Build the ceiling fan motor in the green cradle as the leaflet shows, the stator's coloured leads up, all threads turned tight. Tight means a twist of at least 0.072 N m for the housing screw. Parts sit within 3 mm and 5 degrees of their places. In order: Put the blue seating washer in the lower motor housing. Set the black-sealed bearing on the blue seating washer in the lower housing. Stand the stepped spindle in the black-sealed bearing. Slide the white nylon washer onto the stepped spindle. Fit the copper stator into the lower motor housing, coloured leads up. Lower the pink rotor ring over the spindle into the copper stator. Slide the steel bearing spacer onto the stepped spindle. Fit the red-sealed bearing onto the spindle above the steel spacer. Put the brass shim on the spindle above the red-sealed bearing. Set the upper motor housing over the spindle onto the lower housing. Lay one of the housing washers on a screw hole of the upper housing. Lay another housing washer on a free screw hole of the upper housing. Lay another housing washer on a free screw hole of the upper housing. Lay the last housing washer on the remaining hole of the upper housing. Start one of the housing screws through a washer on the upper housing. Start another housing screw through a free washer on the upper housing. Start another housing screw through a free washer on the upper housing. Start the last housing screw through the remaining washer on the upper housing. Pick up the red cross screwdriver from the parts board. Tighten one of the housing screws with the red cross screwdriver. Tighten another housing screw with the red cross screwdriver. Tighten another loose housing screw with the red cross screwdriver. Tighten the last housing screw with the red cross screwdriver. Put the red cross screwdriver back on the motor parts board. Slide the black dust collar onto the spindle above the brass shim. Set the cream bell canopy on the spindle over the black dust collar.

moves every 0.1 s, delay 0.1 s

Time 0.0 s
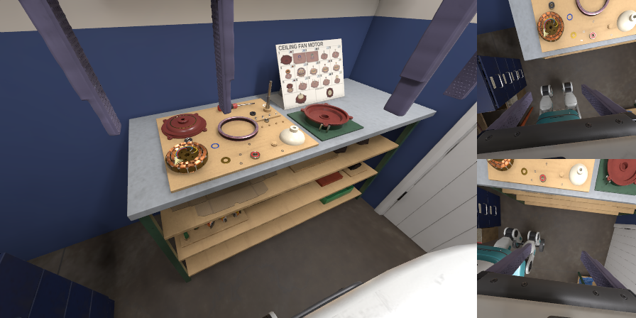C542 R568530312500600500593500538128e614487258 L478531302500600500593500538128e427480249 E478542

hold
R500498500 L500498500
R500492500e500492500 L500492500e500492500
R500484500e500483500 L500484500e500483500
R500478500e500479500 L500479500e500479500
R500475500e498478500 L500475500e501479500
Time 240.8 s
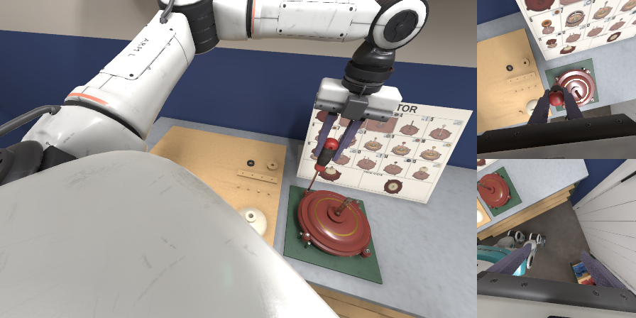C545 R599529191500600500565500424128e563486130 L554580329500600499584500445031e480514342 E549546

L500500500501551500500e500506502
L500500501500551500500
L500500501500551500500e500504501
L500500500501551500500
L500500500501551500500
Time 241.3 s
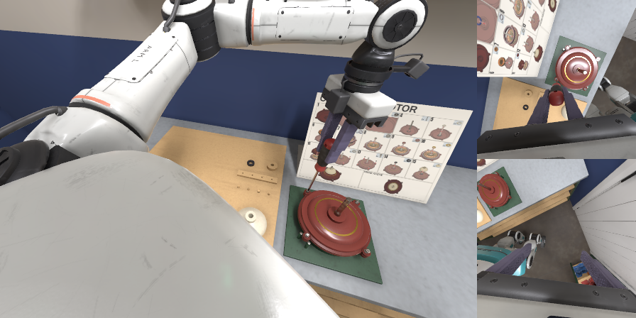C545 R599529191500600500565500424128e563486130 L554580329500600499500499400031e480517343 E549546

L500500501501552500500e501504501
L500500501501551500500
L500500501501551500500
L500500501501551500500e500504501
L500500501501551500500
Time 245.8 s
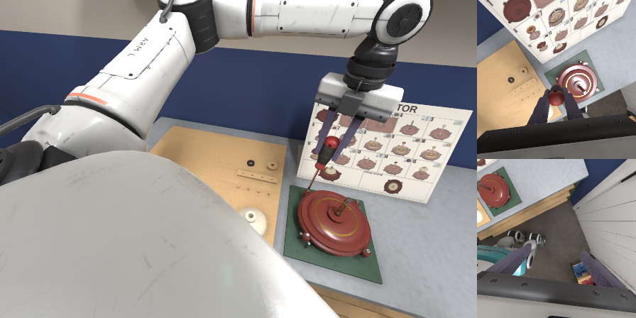C545 R599529191500600500565500424128e563486130 L554579330500600500590500457031e480511341 E549546

L500501500500452500500
L500503500500470499500
L500506500500494499500
L500505500500521500500e499502501
L500502500500543500500e501503501
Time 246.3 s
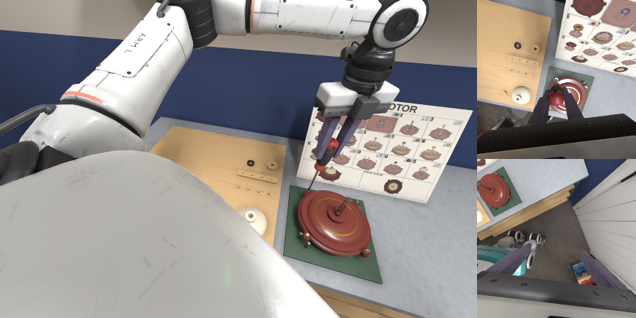C545 R599529191500600500565500424128e563486130 L554580330500600500600500505031e480511341 E549546

L500502500500552500500
L500502500500553500500
L500502500500553500500e501506502
L500502500500553500500
L500502500501553500500
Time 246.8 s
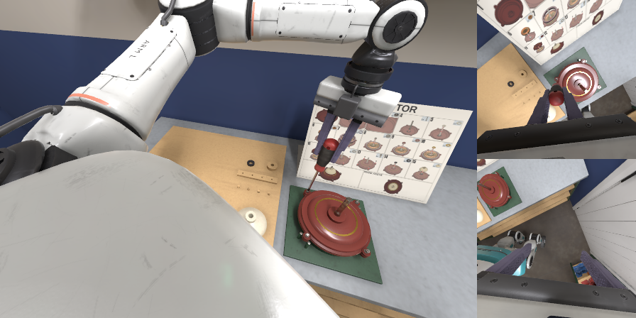C545 R599529191500600500565500424128e563487130 L554581329500600499559499420031e480515343 E549546

L500501501501553500500
L500501501500553500500e500505501
L500501501500553500500
L500501500501552500500
L500501500501552500500e501504501
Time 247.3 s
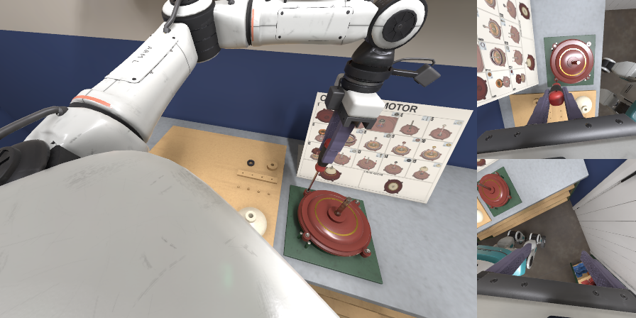C545 R599528191500600500565500424128e563486130 L554580329500600499463499407031e480518344 E549546

L500501501501553500500
L500501501501553500500
L500501501501552500500e500504501
L500501501501552500500
L500501501501553499500e500503501
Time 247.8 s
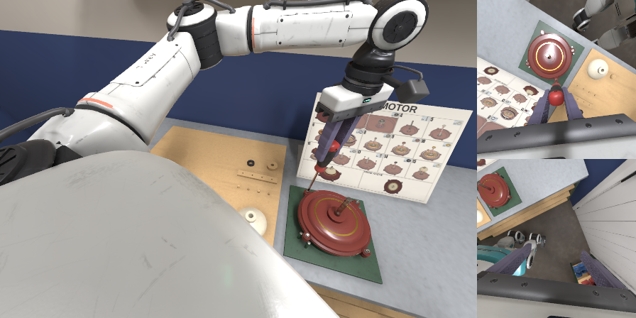C545 R599529191500600500565500424128e563487130 L554580329500600499402500482031e481521344 E549546

L500501501501553499500
L500501501501553500500
L501501501501553500500e501503500
L500501501501552500500
L500501501501552499500
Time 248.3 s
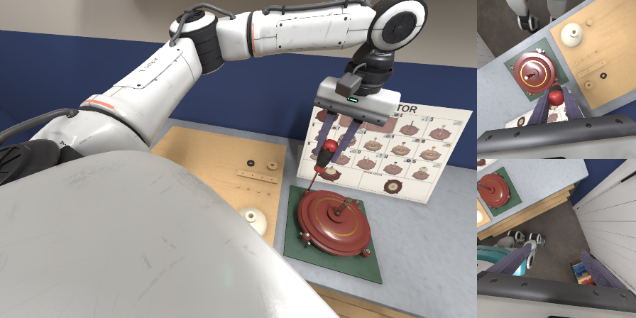C545 R599529191500600500565500424128e563486130 L554580329500600499434500575031e481523344 E549546

L500501501500553499500e499502501
L501501501500549500500
L501498500501530500500
L500496500501507500500
L500495500500479499500
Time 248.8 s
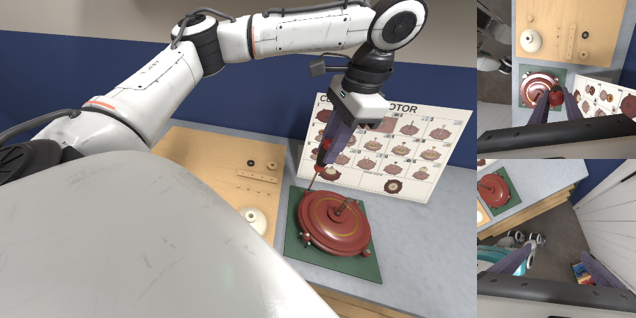C545 R599529191500600500565500424128e563486130 L554580329500600500504500600031e481524344 E549546

L500498500500458499500e500494499
L500499500500450500500
L500499500500448500500
L500500500500448500500e501496499
L500500500500448500500
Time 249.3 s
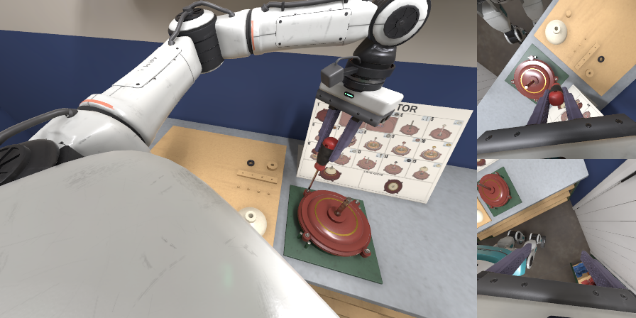C545 R599529191500600500565500424128e563486130 L554579330500600500429500571031e481522344 E549546

L500499499500448500500e500495499
L500500500500448500500
L500500500500448500500e499494499
L500500500500448500500
L500499500500448500500
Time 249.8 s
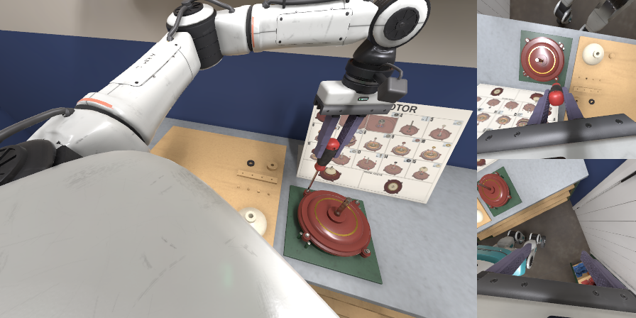C545 R599529191500600500565500424128e563487130 L554579330500600500402500478031e480519344 E549546

L500500500500448500500e499493498
L500500500500448500500
L500499500500448500500
L500500500499448500500e499495499
L500500500499448500500
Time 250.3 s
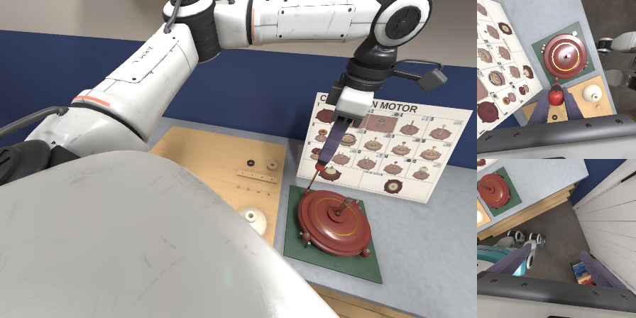C545 R599529191500600500565500424128e563486130 L554579330500600500466500406031e480516343 E549546

L500499500500448500500
L500500499500448500500e499493498
L500500499500449500500
L500499500500449500500
L500499500500448500500e499491497
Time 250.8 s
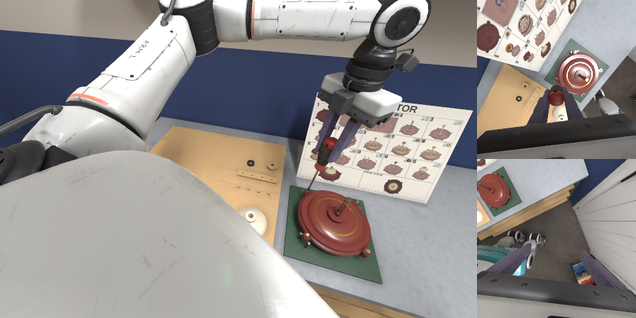C545 R599529191500600500565500424128e563486130 L554579329500600500561500421031e480513342 E549546

L500500500500448500500
L500500500500448500500
L500500500500451500500
L500500501500470499500
L500499500500490499500
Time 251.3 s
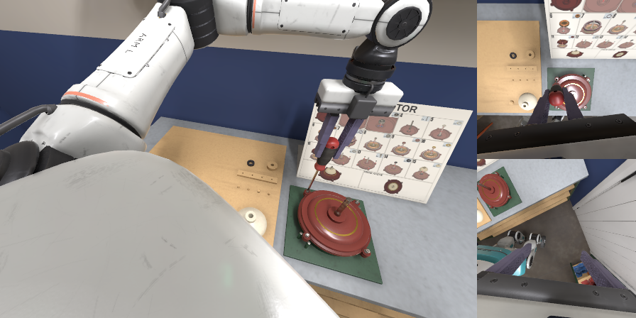C545 R599529191500600500565500424128e563486130 L554579329500600500600500502031e480510341 E549546

hold
hold
L500503500
L500506500500504500500e501499499
L500505501500522500500
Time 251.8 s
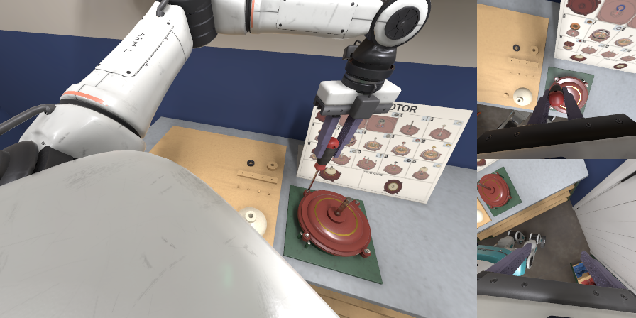C545 R599529191500600500565500424128e563487130 L554580329500600500600500505031e479510341 E549546

L500502500500541500500
L500502500500550500500
L500502500500552500500e501506502
L500502500500552500500
L500502500500552500500
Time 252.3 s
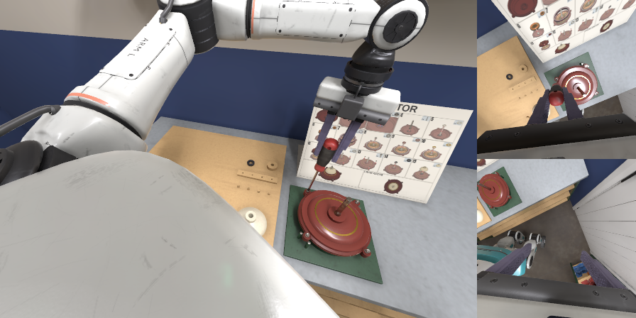C545 R599529191500600500565500424128e563486130 L554580329500600500572499431031e480514342 E549546

L500501501500552500500e501506502
L500501501500552500500
L500501500501552500500
L500501500501551500500e501504501
L500501501501551500500
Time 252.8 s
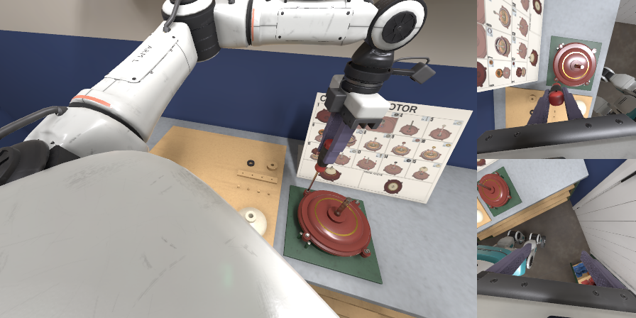C545 R599529191500600500565500424128e563486130 L554581329500600499480500402031e480517343 E549546

L500501501501552500500
L500501501501552500500e500504501
L500501501501551500500
L500501501501551500500
L500501501501551500500e499504501
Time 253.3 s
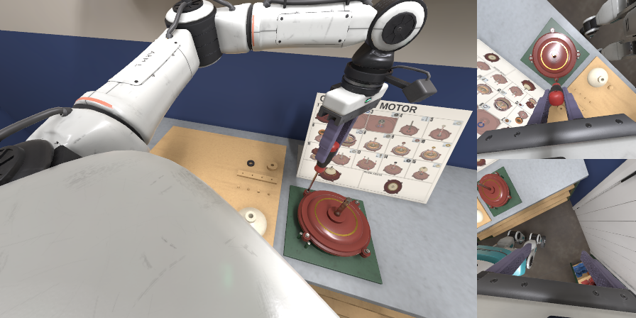C545 R599529191500600500565500424128e563487130 L554581329500600499407500463031e481521344 E549546

L500501501501551500500
L500501501501552499500
L500501501501552499500e499503501
L500501501501551500500
L501501501501551500500
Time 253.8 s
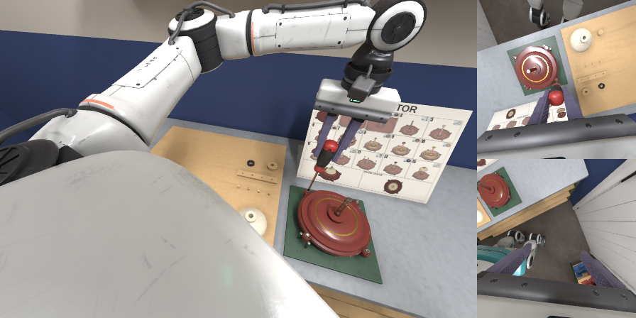C545 R599529191500600500565500424128e563486130 L554581329500600499418500557031e481522344 E549546

L501501501501552500500e499504501
L500501501501552499500
L500501501501548499500
L501498501500529500500e499500500
L501496501500506500500
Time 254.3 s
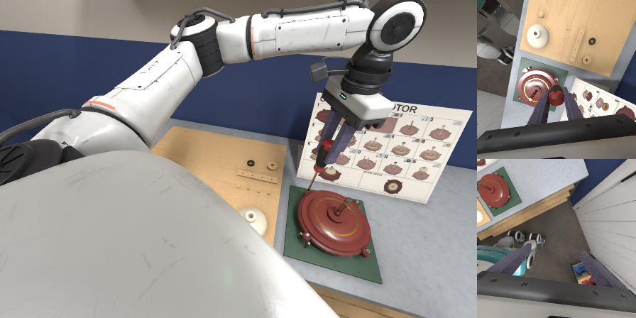C545 R599529191500600500565500424128e563487130 L554581330500600499497501600031e481524345 E549546

L500495500501479499500
L500497499501458499500
L500499500500450500500e500494499
L500500500500449501500
L501500500500448500500
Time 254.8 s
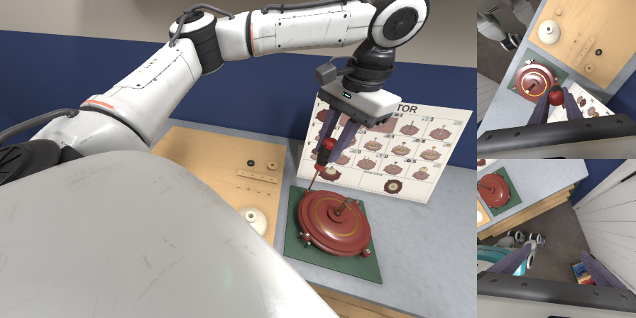C545 R599529191500600500565500424128e563486130 L554580330500600500441500581031e481522344 E549546

L500500499500448500500e499495499
L500500500500448500500
L500499500500448500500e499495499
L500500500500448500500
L500500500500448500500e498494499
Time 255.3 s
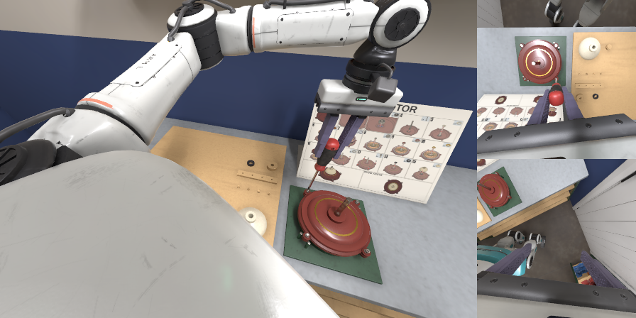C545 R599529191500600500565500424128e563487130 L554579330500600500400500493031e481520344 E549546

L500500500500448500500
L500499499500448500500
L500500500500448500500e498495499
L500500500500449500500
L500499499500449500500e499493498
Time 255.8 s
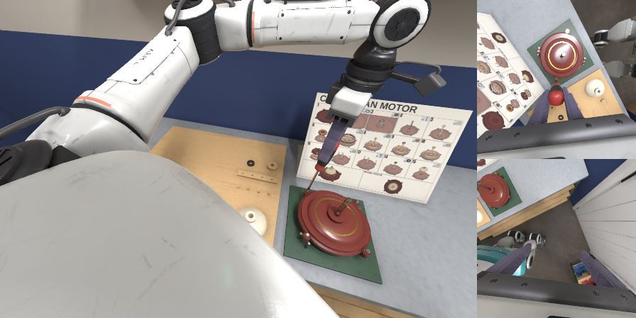C545 R599529191500600500565500424128e563487130 L554580330500600500452500412031e480517343 E549546

L500499500500448500500
L500499500500448500500
L500500500500448500500e498493498
L500500500500448499500
L500500500500448500500e498492498
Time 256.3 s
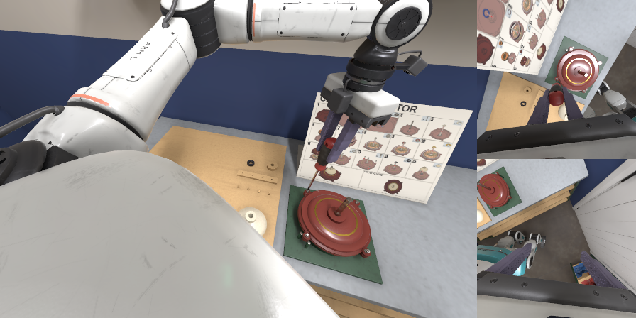C545 R599529191500600500565500424128e563486130 L554579330500600500548500412031e480513342 E549546

L500500500499448500500
L500499500500448500500
L499500500500448500500e499492497
L500500500500452499500
L500502500500470500500
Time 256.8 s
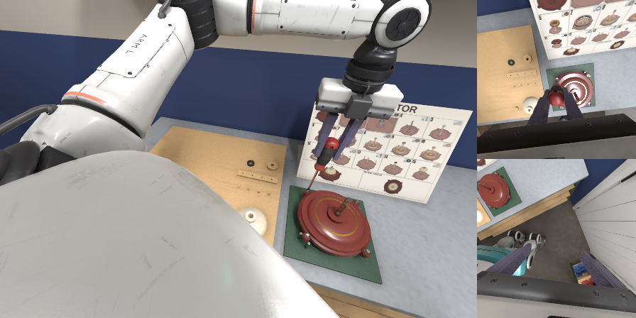C545 R599529191500600500565500424128e563487130 L554580330500600500600500493031e479509341 E549546

L500505500500493500500
L500505500500521500500
L500502500500542500500e500506502
L500502500500551500500
L500502501500553500500
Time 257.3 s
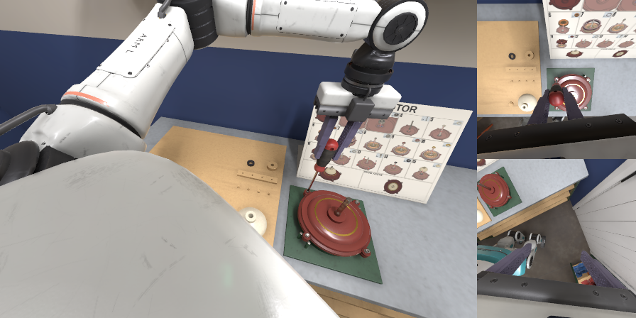C545 R599529191500600500565500424128e563486130 L554580329500600500595500468031e480512342 E549546

L499502501500553500500e500507503
L499501501500553500500
L500501500501553500500
L500501500501552501500e502505501
L500501501500552501500
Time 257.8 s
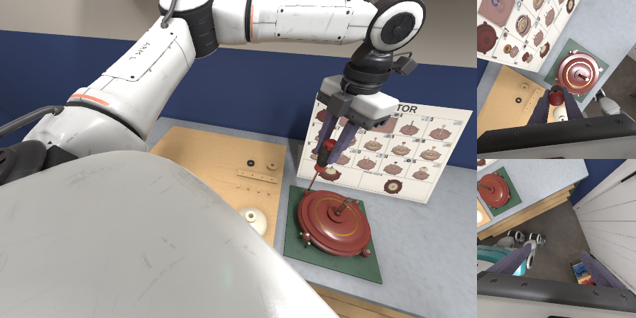C545 R599529191500600500565500424128e563486130 L554581329501600500523500403031e480516343 E549546

L500501501500552500500e501505501
L499501501501552500500
L500501500501552500500
L500501501501552500500e501504501
L500501501501552500500
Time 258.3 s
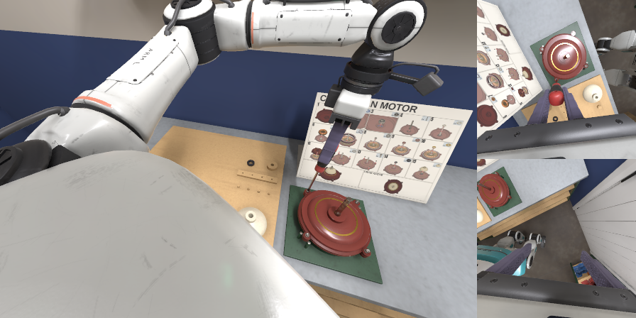C545 R599529191500600500565500424128e563486130 L554581329500600499430500428031e480519344 E549546

L500501501501552500500
L500501501501552500500e499504501
L500501501501552500500
L500501501501552500500
L500501501501552499500e500503501
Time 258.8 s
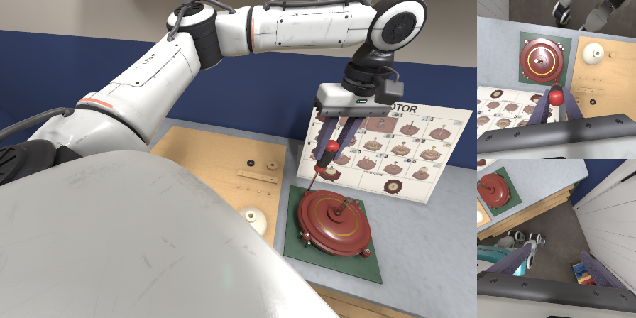C545 R599529191500600500565500424128e563486130 L554581329500600499402500520031e481522344 E549546

L500501501501552499500
L500501501501552500500
L501501501501552500500e501502500
L501501501500552500500
L500501501500548499500
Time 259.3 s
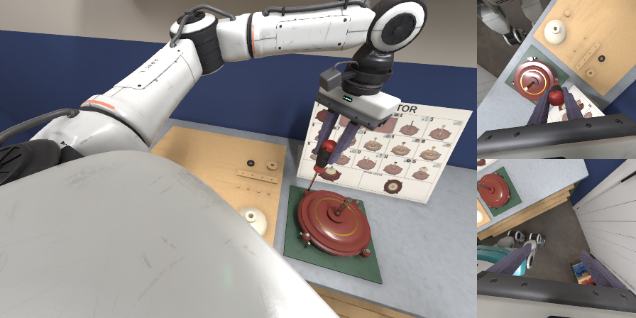C545 R599529191500600500565500424128e563487130 L554581329500600499465500593031e481524345 E549546

L500501500501530499500
hold
hold
L501501501500500500500
hold
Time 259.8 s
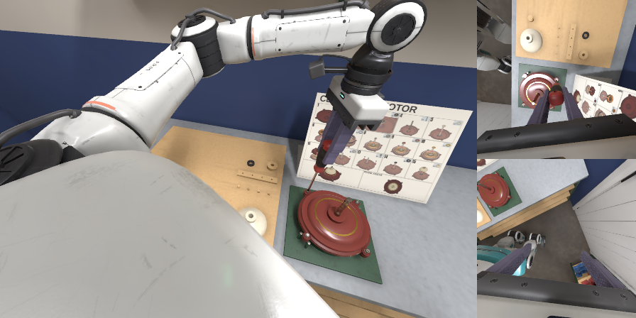C545 R599529191500600500565500424128e563487130 L554581329500600500500500600031e481525345 E549546

hold
L500498500
L500496500501496499500
L500495500501477499500e499493499
L500497500500458500500e498493499
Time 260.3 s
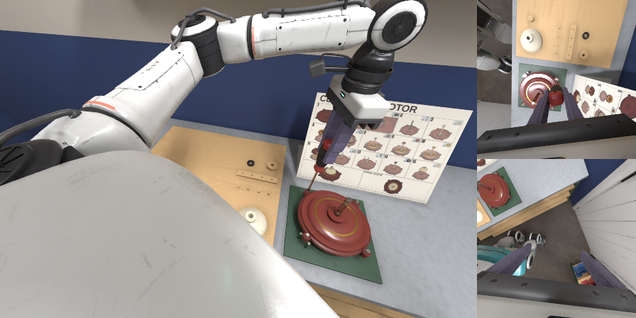C545 R599529191500600500565500424128e563487130 L554580329500600500493500600031e481523344 E549546

L500499500499450500500
L501500500500448500500
L500500500500448500500e500494499
L500500500500449500500
L500499500500448500500
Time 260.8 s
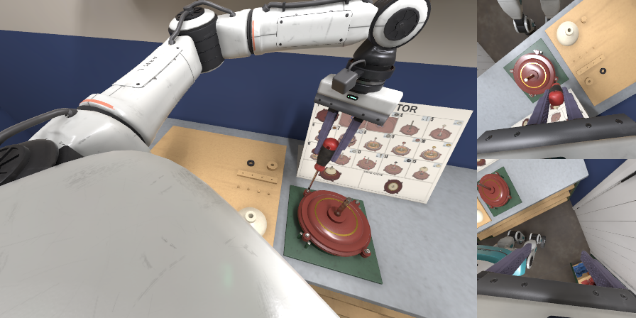C545 R599529191500600500565500424128e563486130 L554580330500600500414500551031e481521344 E549546

L500500500500448500500e498495499
L500500500500448500500
L500499499500448500500
L500499500500448500500e500493498
L500500500500448500500
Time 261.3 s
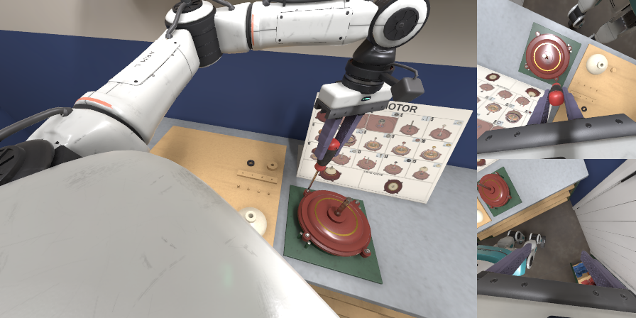C545 R599529191500600500565500424128e563486130 L554579329500600500411500455031e480518343 E549546

L500500500500448500500
L500500500500448500500e500493498
L500500500500448500500
L500499500500448500500
L500500500499448500500e499493498
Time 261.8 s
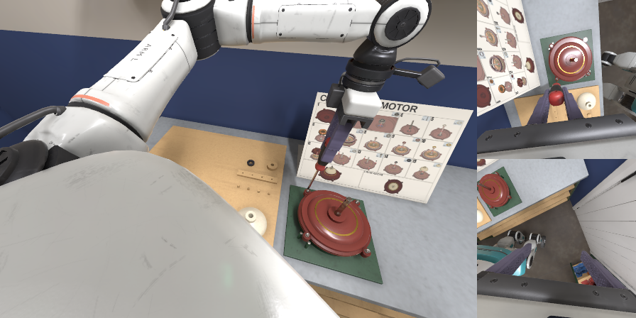C545 R599528191500600500565500424128e563486130 L554579330500600500490500400031e480515343 E549546

L500500500499449500500
L500499500500449500500
L500499500500448500500e499493498
L500500500500448500500
L500500500500448500500
